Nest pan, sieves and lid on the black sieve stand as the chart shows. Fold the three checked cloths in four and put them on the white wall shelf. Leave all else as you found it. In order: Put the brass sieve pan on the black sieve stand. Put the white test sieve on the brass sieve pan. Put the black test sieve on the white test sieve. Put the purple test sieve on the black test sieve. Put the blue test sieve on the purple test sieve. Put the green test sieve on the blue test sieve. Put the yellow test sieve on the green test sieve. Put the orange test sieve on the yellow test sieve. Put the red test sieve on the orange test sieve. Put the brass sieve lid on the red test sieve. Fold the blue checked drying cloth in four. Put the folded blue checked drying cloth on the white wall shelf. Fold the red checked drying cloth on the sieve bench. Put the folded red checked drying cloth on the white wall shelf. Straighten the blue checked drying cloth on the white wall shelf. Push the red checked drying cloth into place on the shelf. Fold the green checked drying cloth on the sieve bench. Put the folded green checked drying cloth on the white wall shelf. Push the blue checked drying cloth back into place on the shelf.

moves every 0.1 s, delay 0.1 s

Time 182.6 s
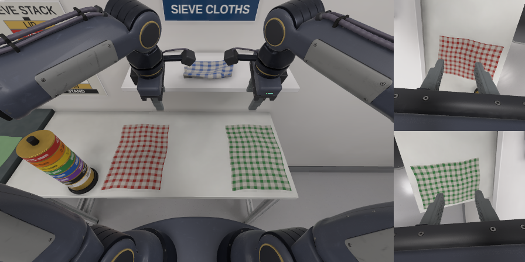C553 R539590343500596527500473596049e578538259 L472590343500596527501527404049e424538265 E500552

R501500497499500500500 L498500497499500500503
hold
R500499499
L500499498
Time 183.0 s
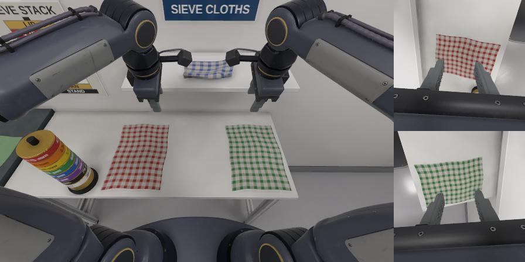C553 R539590343500597526500474597049e578538259 L472590343500597526501526403049e424538265 E500552

hold
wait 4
R500500499 L500500500
hold
hold
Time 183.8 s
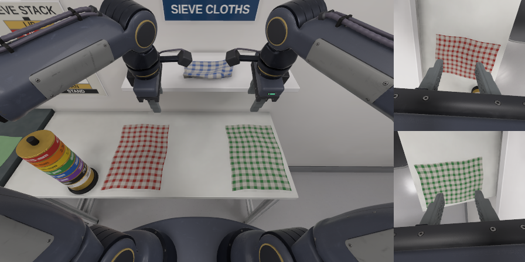C553 R539590343500597526500474597049e578538259 L472590342500596526501526404052e424538265 E500552

hold
hold
B501509500
B502524500
B502537500
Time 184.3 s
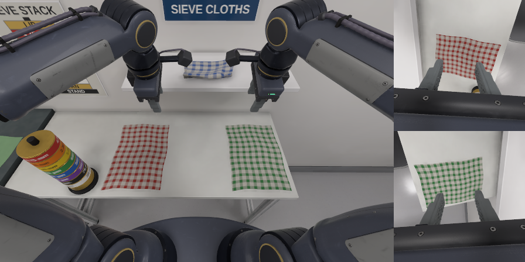C553 R539590343499597526500474597049e576538259 L471590343500596526501526404052e423538265 E500552

B502539500
B502530500
B501515500
hold
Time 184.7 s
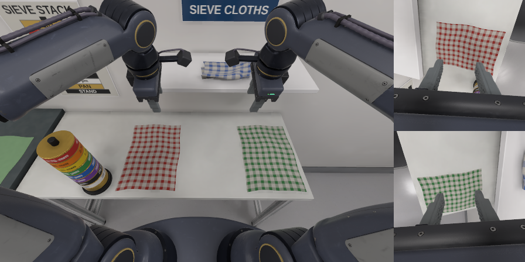C553 R539590343500597526500474597049e580538259 L472590343501596526501526404052e426538265 E500552

hold
hold
hold
hold
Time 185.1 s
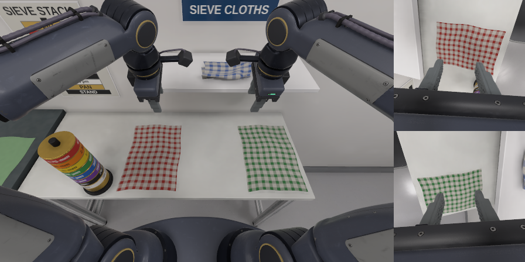C553 R539590343499597526500474597049e577538259 L472590343500596526501526404052e424538265 E500552

hold
hold
R494507498 L496507498
R487516498499500500500 L491516498499501500500
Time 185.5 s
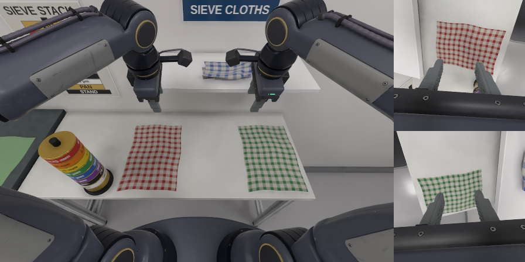C553 R539590343500597526500474597049e578538259 L472590343500596526501526404052e424538265 E500552

R479525498498500499500 L485524498498501500500
R475530498497500500500 L482530498497500500500
R473532497497500500500 L481532498497500500500
R474531497498500500500 L482531498498500500500
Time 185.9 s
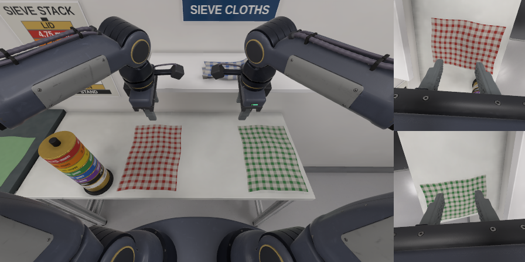C553 R531600342500597523500477597049e576538265 L466601342500597523500523403052e423538263 E500552

R474532497498500500500 L482532497498499500500
R474533498498500500500 L482533497497500500500
R474532498497500501500 L481532498497500500500
R474531498 L482531498498500500500
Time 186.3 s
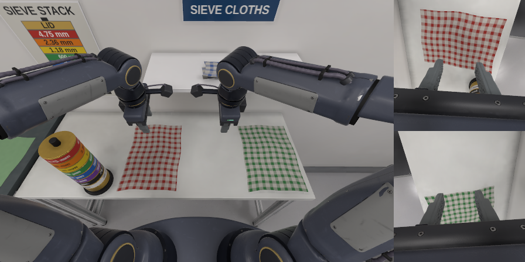C553 R519615342501598520500480598049e572539275 L458615342500598519500519402052e422538264 E500552

R474532497498499500500 L482532497498500500500
R473533497497499500500 L482532497498500500500
R474533498497500500500 L481532498497500500500
R475532498498500500500 L482532498497500500500
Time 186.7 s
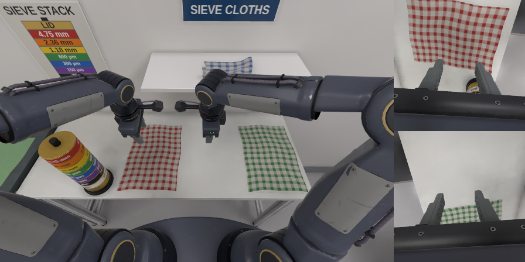C553 R508630341500599515499485599049e565542287 L450629341500599516500516401052e421539266 E500552

R474532498498500501500 L481532497498500501500
R473532498498500501500 L482532497498500501500
R474532499497500500500 L483532499497500500500
R475533500497500500500 L483533500497500500500
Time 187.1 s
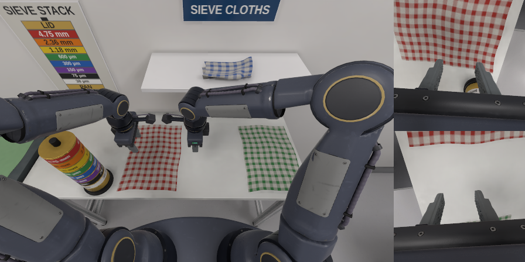C553 R496644340500599512500488599049e555547298 L442644340500599512500512401052e420541273 E500552

R477533503497500500500 L482533504497500500500
R480533506497500501500 L482533507497500500500
R481535510497500501500 L481535510497500500500
R482534512497500500500 L482534511497500500500
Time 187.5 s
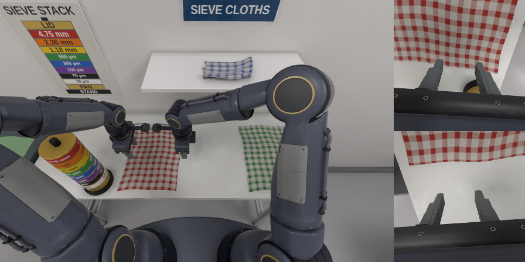C553 R485661343500600506500494600049e541559312 L433661343500600505500505400052e417548288 E500552

R483534512497500500500 L483533512497500501500
R484533514497500501500 L484532514497500501500
R487532519498500501500 L487531519498500500500
R490528522 L489529522
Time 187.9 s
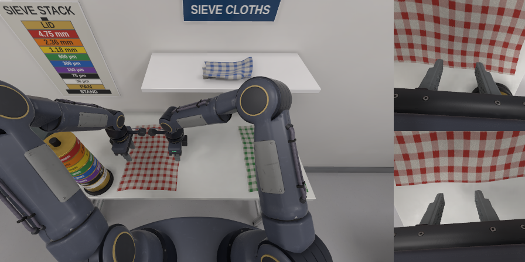C553 R478675348500600501500499600049e534569319 L426675348500600501500501400052e415556298 E500552

R493521519500500500500 L493521519
R497514514 L496513514
R499506507 L500505507
L501500502
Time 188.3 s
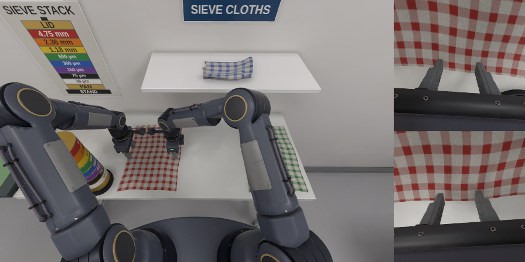C553 R474685356501600500500500600049e529580324 L422685356500600500500500400052e413566307 E500552

R501499499
hold
hold
hold
R501501499 L501501499
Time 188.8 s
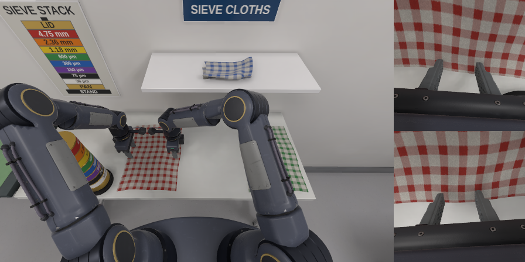C553 R474685357500600500500500600049e529581324 L422685357500600500500500400052e413566307 E500552

R500503499 L501503499
R501505499 L501505499
R501506499 L501507499
R501507499 L500507499
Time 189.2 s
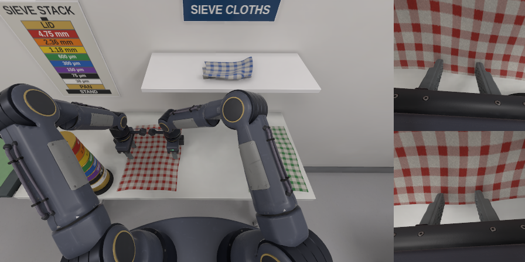C553 R474688357500600500500500600049e528582325 L422688357500600500500500400052e413567309 E500552

R501507500 L500506499
R501506500 L501505499
R501503499 L501503499
R501502499 L501502499500500500497
